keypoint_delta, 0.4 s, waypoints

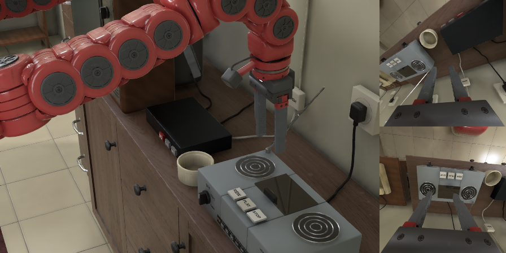R 143 570 914, 6 100 4, -43 -1 90, 54. L 8 589 1258, 34 93 -10, 0 11 99, 31. Camera 839, -1 51 86, 100 1 0

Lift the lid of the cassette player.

R517513552507499501507500501 L535510452556471459528473472
